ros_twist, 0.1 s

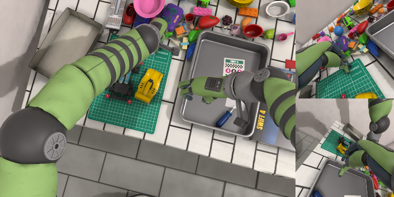R 660 -14 669, 1 0 -100, 10 99 0, 36, tips 15 16 147, 23 66 144, 6 67 144. L 827 148 568, -7 0 -100, -100 5 7, 7, tips 15 -30 146, 23 -53 144, 6 -53 144. Camera 454 86 1480, 21 5 -98, 24 -97 0

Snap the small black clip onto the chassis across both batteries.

right_twist: {linear: {x: 0.000, y: 0.000, z: 0.000}, angular: {x: 0.00, y: 0.00, z: 0.00}}
right_gripper: {position: 0.036}
right_thumb: {thumb_x: 0.000, thumb_y: 0.000, thumb_z: 0.000}
right_index: {index_x: 0.000, index_y: 0.000, index_z: 0.000}
right_middle: {middle_x: 0.000, middle_y: 0.000, middle_z: 0.000}
left_twist: {linear: {x: 0.000, y: 0.000, z: 0.000}, angular: {x: 0.00, y: 0.00, z: 0.00}}
left_gripper: {position: 0.000}
left_thumb: {thumb_x: -0.001, thumb_y: 0.010, thumb_z: 0.000}
left_index: {index_x: 0.000, index_y: 0.021, index_z: 0.003}
left_middle: {middle_x: 0.000, middle_y: 0.023, middle_z: 0.000}
